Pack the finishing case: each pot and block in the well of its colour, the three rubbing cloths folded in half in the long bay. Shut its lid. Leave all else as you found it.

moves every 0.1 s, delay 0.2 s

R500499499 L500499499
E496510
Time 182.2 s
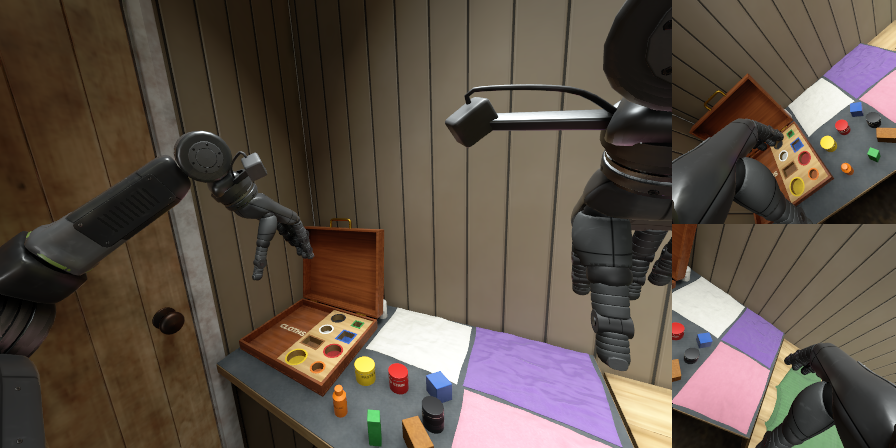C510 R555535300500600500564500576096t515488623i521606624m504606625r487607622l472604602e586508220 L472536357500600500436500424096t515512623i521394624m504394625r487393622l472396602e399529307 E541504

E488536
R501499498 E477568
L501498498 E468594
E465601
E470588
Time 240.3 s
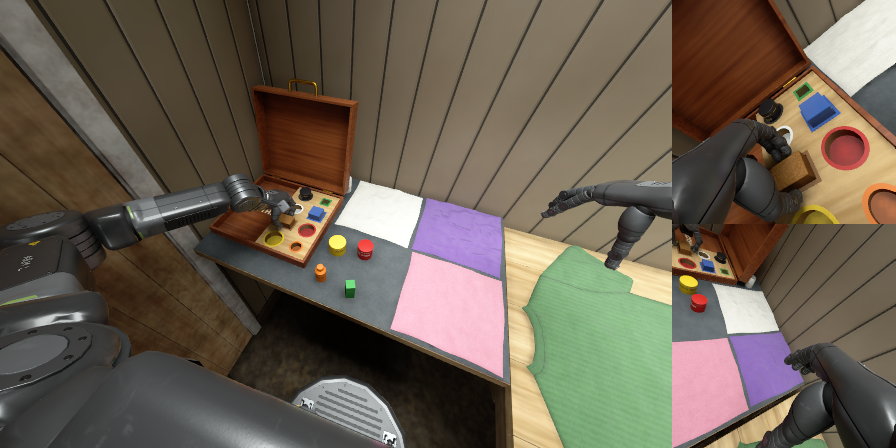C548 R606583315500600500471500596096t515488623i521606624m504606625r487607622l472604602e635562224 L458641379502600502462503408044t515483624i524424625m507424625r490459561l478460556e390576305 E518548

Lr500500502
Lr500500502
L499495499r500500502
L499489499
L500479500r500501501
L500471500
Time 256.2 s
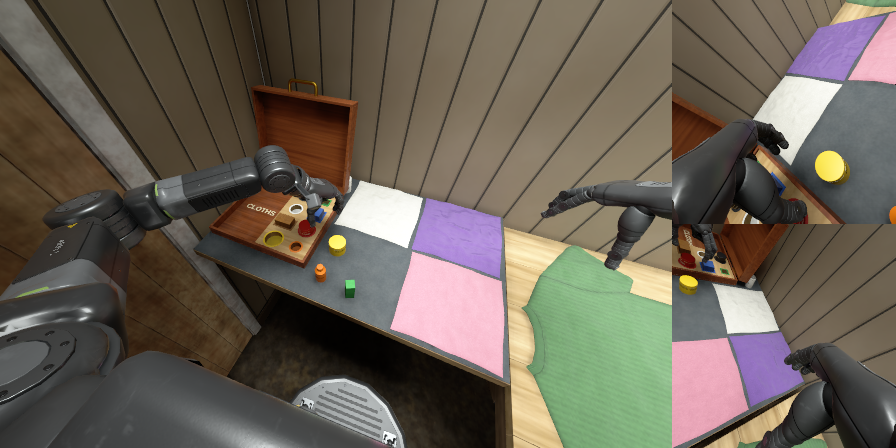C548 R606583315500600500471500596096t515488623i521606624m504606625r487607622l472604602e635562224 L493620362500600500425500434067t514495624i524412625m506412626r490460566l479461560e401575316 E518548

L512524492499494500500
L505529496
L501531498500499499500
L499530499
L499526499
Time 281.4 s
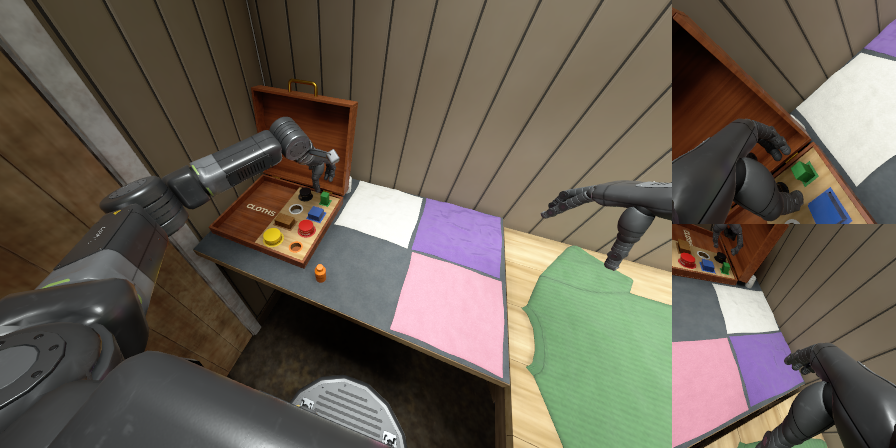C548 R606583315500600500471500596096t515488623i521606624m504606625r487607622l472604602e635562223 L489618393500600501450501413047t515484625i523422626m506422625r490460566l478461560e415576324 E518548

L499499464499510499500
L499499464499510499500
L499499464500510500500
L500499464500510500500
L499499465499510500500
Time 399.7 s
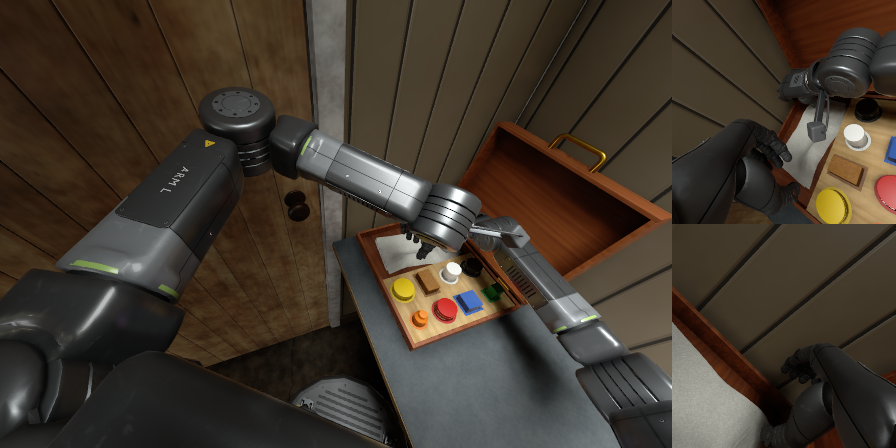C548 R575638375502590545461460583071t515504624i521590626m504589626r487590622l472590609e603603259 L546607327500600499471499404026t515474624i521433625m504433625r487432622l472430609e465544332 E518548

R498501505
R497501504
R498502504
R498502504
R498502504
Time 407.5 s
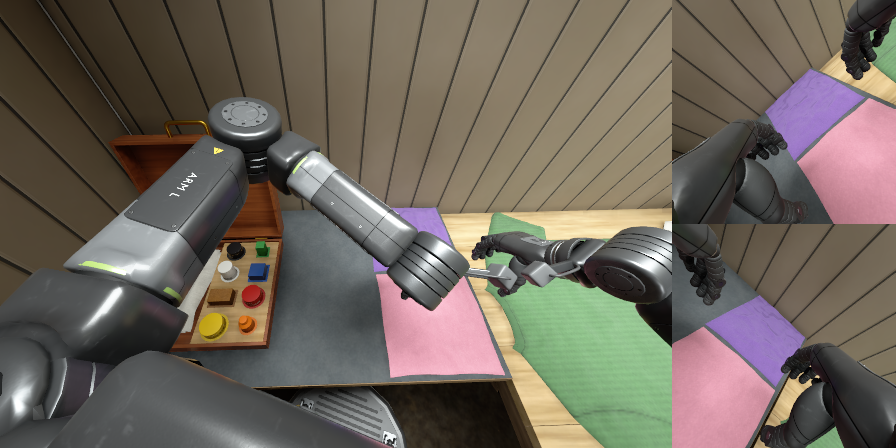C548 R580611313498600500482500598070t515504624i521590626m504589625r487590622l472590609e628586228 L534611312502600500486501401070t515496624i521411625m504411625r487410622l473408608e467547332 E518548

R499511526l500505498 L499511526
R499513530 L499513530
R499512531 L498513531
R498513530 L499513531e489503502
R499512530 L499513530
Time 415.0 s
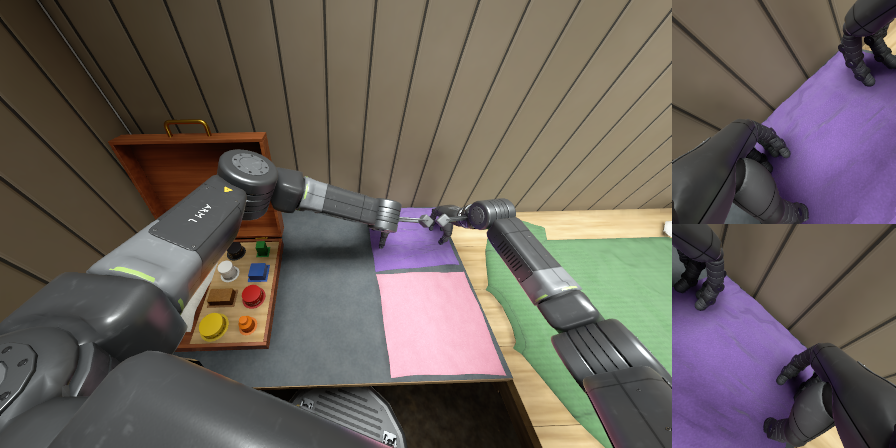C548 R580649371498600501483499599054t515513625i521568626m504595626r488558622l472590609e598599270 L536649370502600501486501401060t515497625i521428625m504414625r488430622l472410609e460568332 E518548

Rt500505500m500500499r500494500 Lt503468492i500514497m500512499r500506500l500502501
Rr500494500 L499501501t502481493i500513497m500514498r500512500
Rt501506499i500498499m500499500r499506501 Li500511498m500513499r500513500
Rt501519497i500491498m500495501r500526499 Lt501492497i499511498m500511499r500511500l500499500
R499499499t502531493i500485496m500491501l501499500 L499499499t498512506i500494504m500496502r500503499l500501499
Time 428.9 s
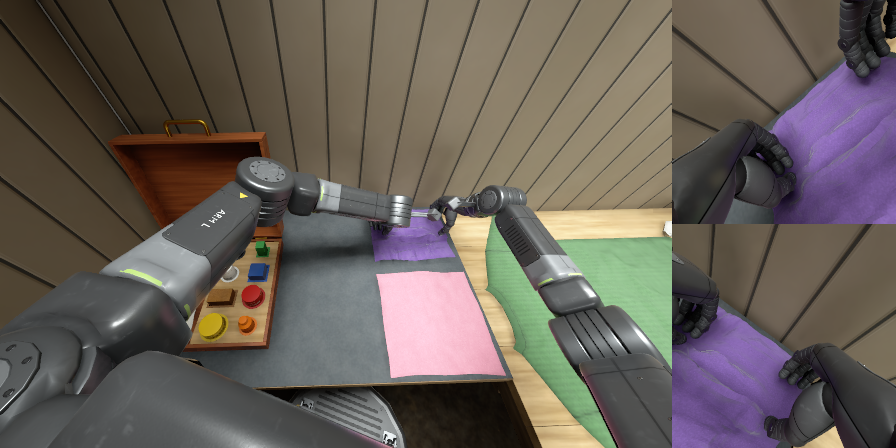C548 R579642374485599498484499599050t515514624i521579625m504579625r488580621l472582609e596595274 L538649374497600501496501400005t516462623i520441624m504442625r488446622l473444609e467570330 E518548

Lt501490497i500506499m500504499
Lt502479491i500512496m501507497
Lt503475488i500515494m501509496
Lt502482491r500501500l500501500
Li499515494l500502500
Lt499514506i499497501m499496503l500501500
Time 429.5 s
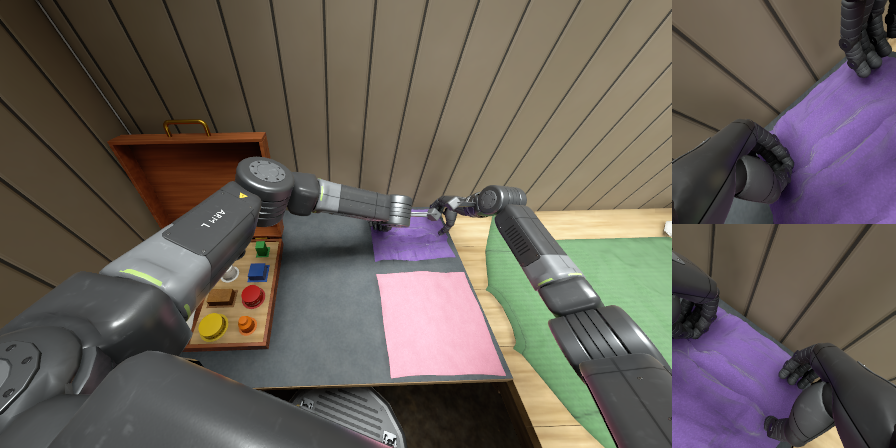C548 R579642374485599498484499599050t515514624i521579625m504579625r488580621l472582609e596595273 L538649374497600501497501400000t516451619i521443624m505448623r488447622l473445609e467570330 E518548

L500499499500500500500t499509506m499500503r500505500l500505500
Lt499507505m500502502
Lt499499501m500505500r500505500l500504500
Lt500496500m500506499
hold
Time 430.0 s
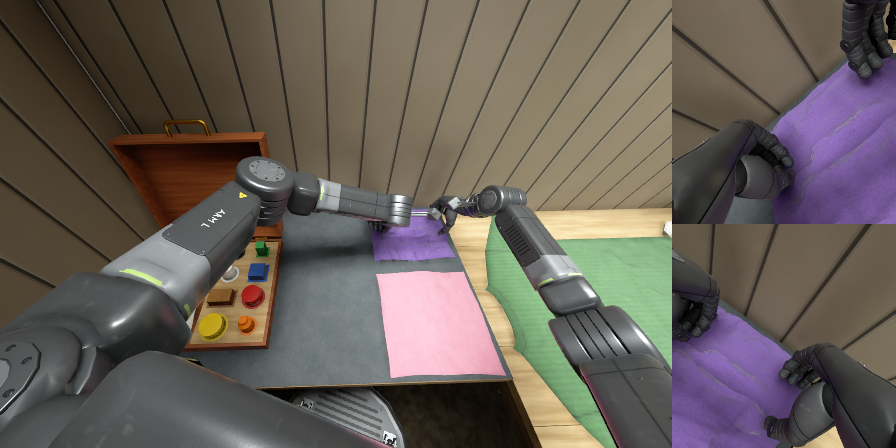C548 R579643374485599498484499599050t515514624i521579625m504579625r488580621l472582609e596595273 L538649374498600501497501400000t515457624i521441625m504449626r487452622l472450609e466570330 E518548

L499500499t500496499i500501499m500502499r500498500l500499500
L499498499t501486494i500508497m501505497r500499500
L499496499t503475487i500514495m501508495
L499493500t503472484i499516494m501510495
L499491499m501508496
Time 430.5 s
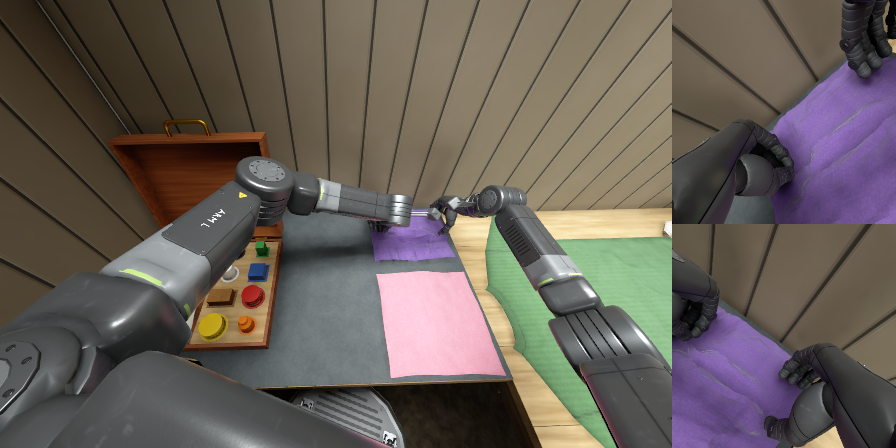C548 R579642374485599498484499599050t515514624i521579625m504579625r488580621l472582609e596595273 L537649374497600501497501400000t516452623i521442624m504452625r487452622l472450609e466570330 E518548

L499491499t503477487m501505497
L499493500
hold
hold
hold
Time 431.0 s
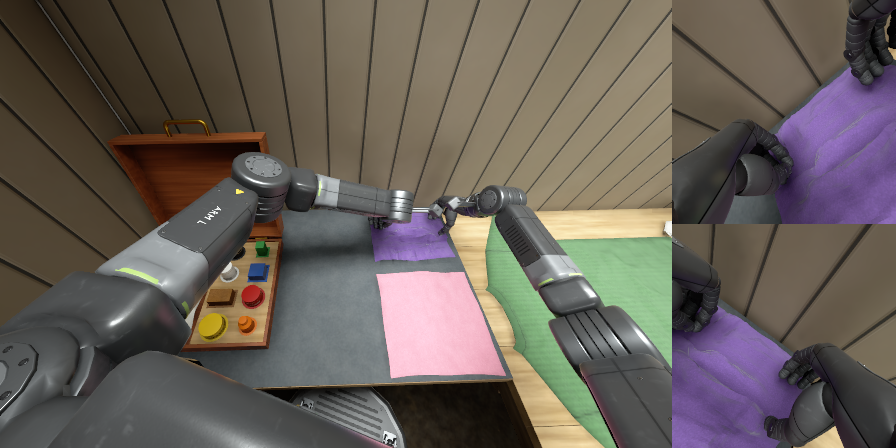C548 R579642374485599498484499599050t515514624i521579625m504579625r488580621l472582609e596595273 L537646374497600501497501400000t515447621i520441625m504456623r487452622l472450609e466568330 E518548

Lt503480488i500517493m501501498r500497500l501497500
Lt502488493i500511496m501499499
Lt501497497i500506498m500498500l500498500
L498499499t499506501i499501500m500496502
Lt499507501
L499499499i500501500
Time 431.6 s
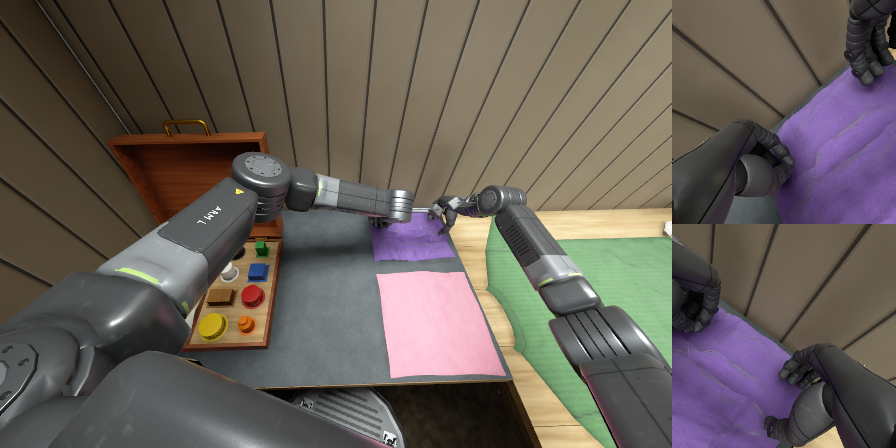C548 R579642374485599498484499599050t515514624i521579625m504579625r488580621l472582609e596595273 L537646374497600501497501400000t516449621i522441625m504454623r487449622l472447609e466568330 E518548

Lt498504501
Li500501500
Lt498508502i500497500m499492502r500495501l499495501
L499498498t498522504i500488501m499479504r499483501l498484502
L499498496t498532503i500482501m500471502r500472501l500475500
L499498496t499527501i499483500m500480500r501480499
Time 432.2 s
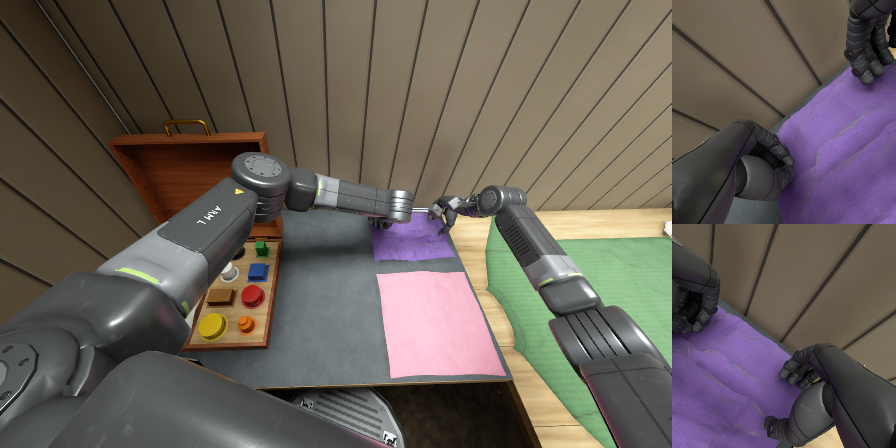C548 R579642374485599498484499599050t515514624i521579625m504579625r488580621l472582609e596595273 L537646374497600501497501400000t516453621i522440626m504452624r487448622l472446609e465568330 E518548

L499498496500499499500m500488499
L499497495i500496499m500494499r500495499l501494499
L499497495
L500498496499500500500
L500498497t501500500i500501500
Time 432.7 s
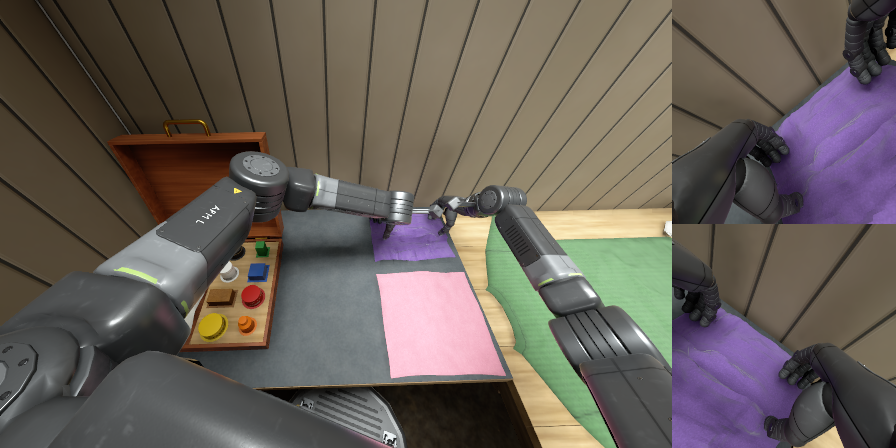C548 R579642374485599498484499599050t515514624i521579625m504579625r488580621l472582609e596595273 L537645372498600501497501400050t514486624i521420626m504423625r488422622l472421609e465568331 E518548

L499499497t501499501
L499499498
Lt500499500
hold
hold
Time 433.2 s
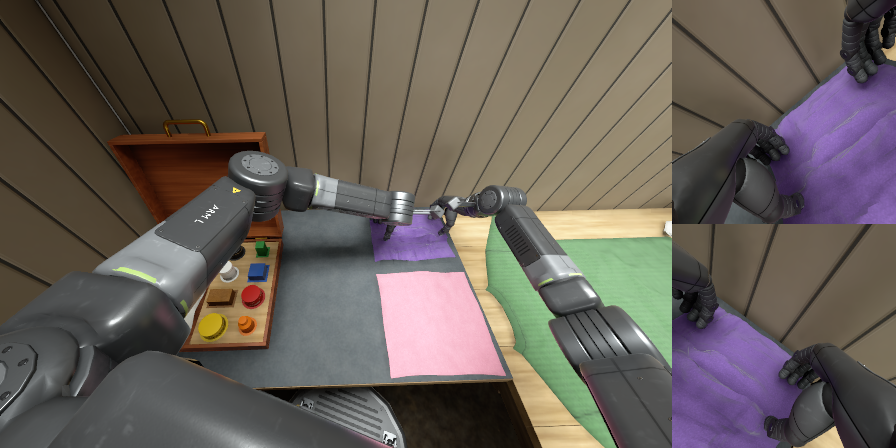C548 R579642374485599498484499599050t515514624i521579625m504579625r488580621l472582609e596595273 L537645371498600500497500400050t515486625i522421626m504421625r487420622l472418609e464568331 E518548

L499501500
L499506501
L499511502
L499512501
L499510500
L499507499
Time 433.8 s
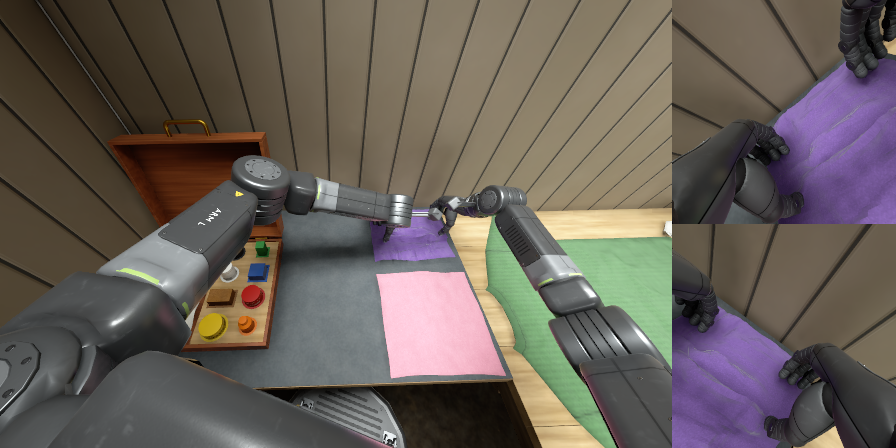C548 R579642374485599498484499599050t515514624i521579625m504579625r488580621l472582609e596595273 L537648372498600500497500400050t515486624i522421626m504421625r487420622l472418609e465570330 E518548

hold
L498505498
Li500499500
L498504499
Li500498500
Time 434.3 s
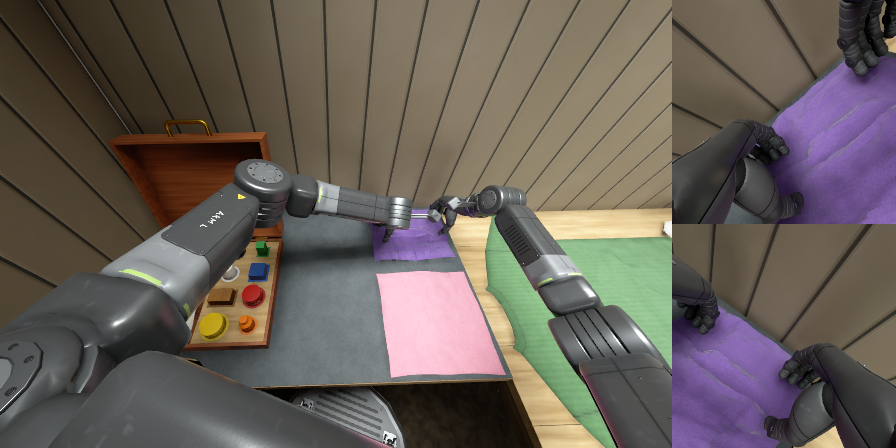C548 R579642374485599498484499599050t515514624i521579625m504579625r488580621l472582609e596595274 L538649372499600501498501400049t515486624i521421625m504421625r487420622l472418609e466571330 E518548

L498503498t501499501
Lm500500501
hold
hold
Lt501500500
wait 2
L498503499499499500500t501500500
Li500499501
Lt502501500
Lt501497500i500503500m500503500r500504500l500503500
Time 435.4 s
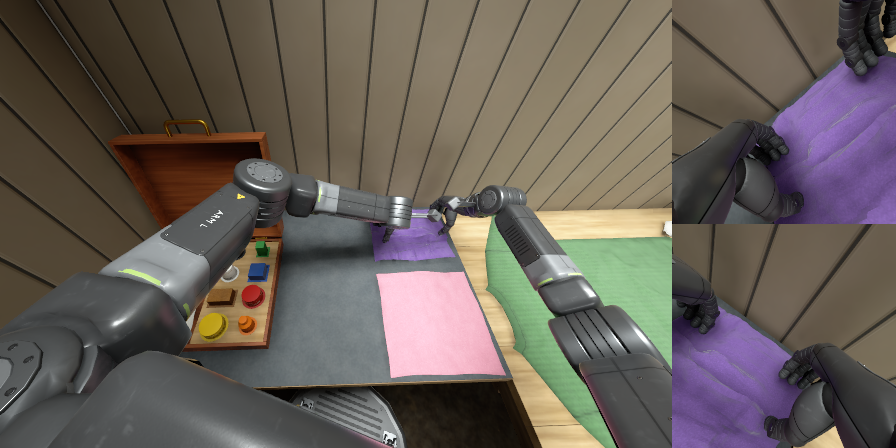C548 R579642374485599498484499599050t515514624i521579625m504579625r488580621l472582609e596595274 L538649372498600500498500400049t515485625i521421625m504421625r487420622l472418609e466571330 E518548

L498504498t500492499i500504499m500502499r500507500l500507500
Lt500484498i500508499m500504499
Lt501478496i500511499m500506499
Lr500503500l500502500
L498503497t499509501i500502500m500499501r500498500l500497500
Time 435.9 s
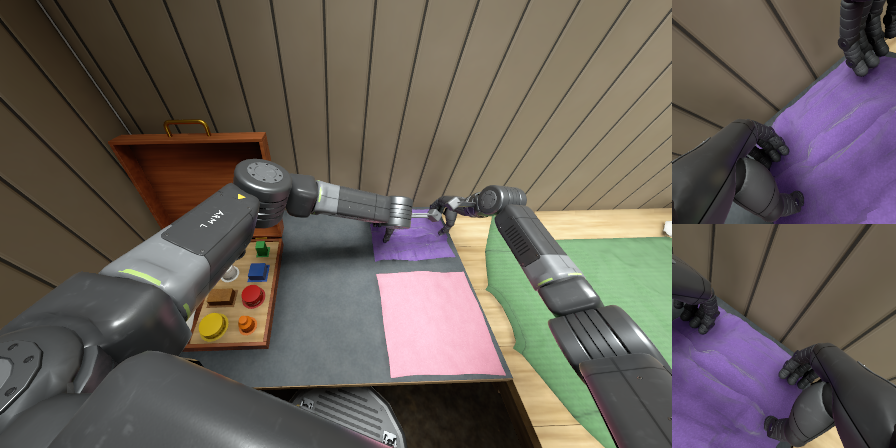C548 R579642374485599498484499599050t515514624i521579625m504579625r488580621l472582609e596595274 L538649372499600500498500400047t515485625i521421625m504423625r487425622l472423609e466571330 E518548

Lr500497500
L499499499500500500500
hold
hold
Lm500499500
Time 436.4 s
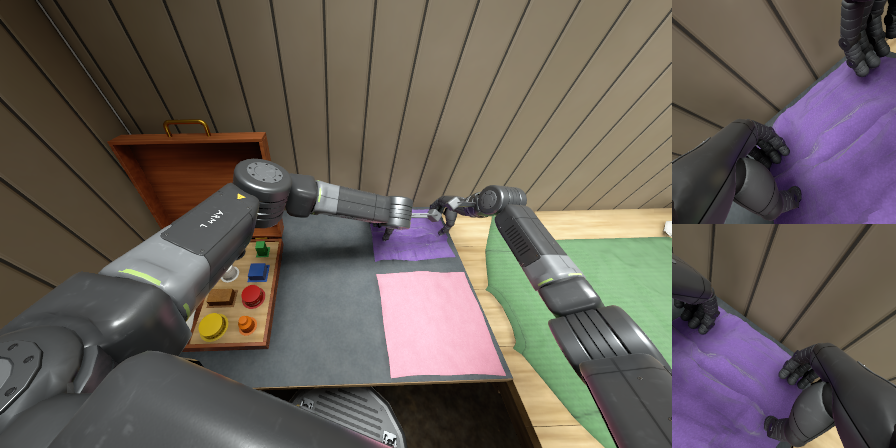C548 R579642374485599498484499599050t515514624i521579625m504579625r488580621l472582609e596595273 L538649372499600501498501400041t515480624i521423625m504425625r487424622l472422609e466571330 E518548

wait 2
L499500499m500499500
L499502498
L499503498i499502500m500499500
L499503498499500500500
Lm500499500
Lt501502500i500502500
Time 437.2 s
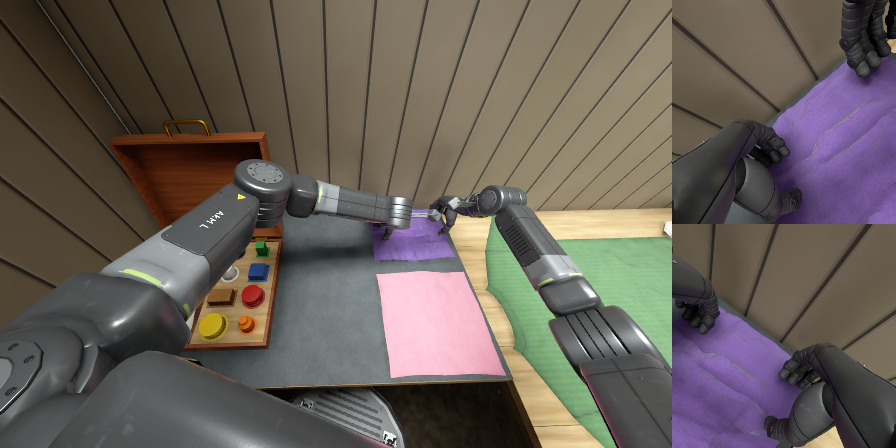C548 R579642374485599498484499599050t515514624i521579625m504579625r488580621l472582609e596595274 L538649373499600501498501400042t514481624i521424625m504424625r487424622l472422609e466571330 E518548

hold
L499504498i500502500
Lt501501501
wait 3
Lt502502500
Lt501495500i500506500m500505500r500505500l500505500
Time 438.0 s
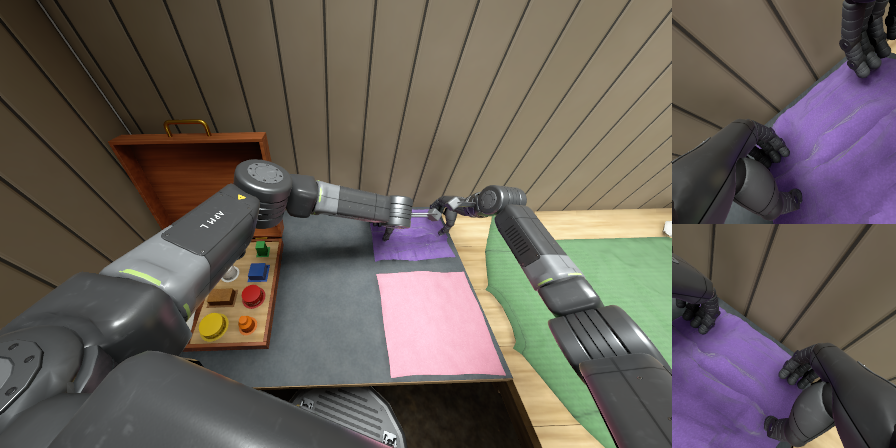C548 R579642374485599498484499599050t515514624i521579625m504579625r488580621l472582609e596595274 L538649373499600500498500400042t514482625i521424625m504424625r487424622l472422609e466572330 E518548

L499503498i500505500
hold
Lt501494499r500504500l500504500
Lt502482496i500511498m500503499
Lt503472492i500517496m500506498
Lm500506498r500502500l501502500
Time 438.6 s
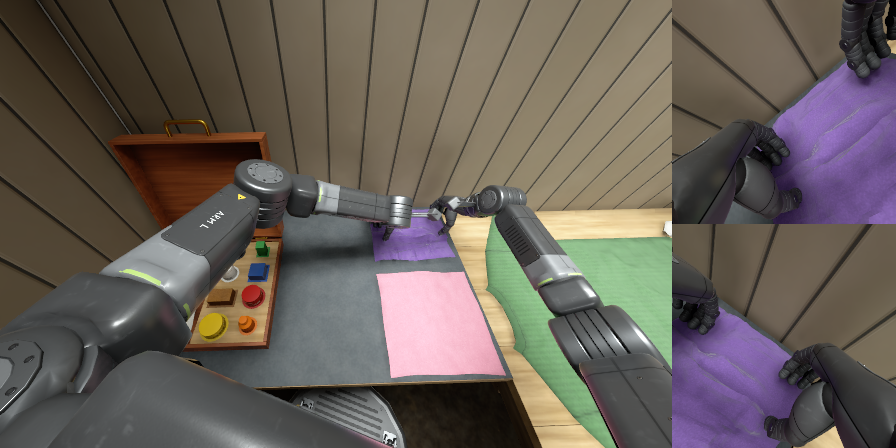C548 R579642374485599498484499599050t515514624i521579625m504579625r488580621l472582609e596595274 L538649373499600501498500400038t514480625i521424626m504429625r487430622l472428609e466571330 E518548

L499503496t500492498i500512498m500504500r500504500l501504500
Lt499504503i500504500r500505500l500505500
L499503497t498522506i500493502m500495502r500496500l500496500
Lt498521505i500492502
L499499500500500500500t499515503i500491502m500494502
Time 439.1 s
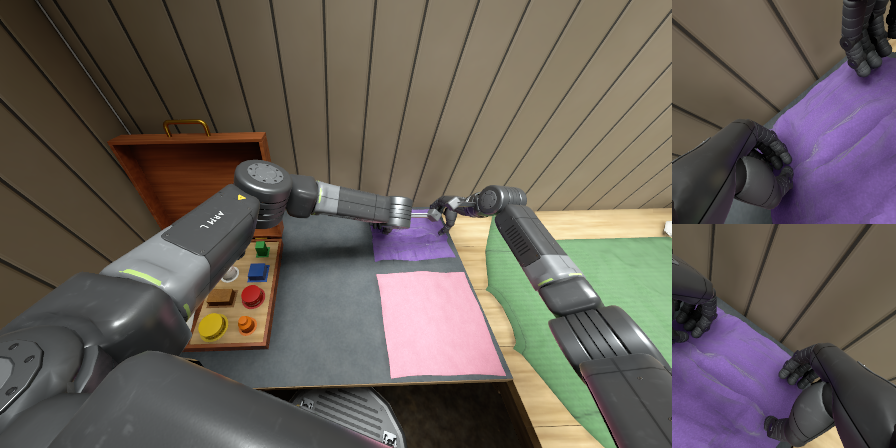C548 R579642374485599498484499599050t515514624i521579625m504579625r488580621l472582609e596595273 L538649373499600501499501400005t517456619i521436624m504435624r487435622l473433609e466572330 E518548

L499499501t500510502i501491502m500495502
Lt500508501m500496501
Lt500506501
hold
hold
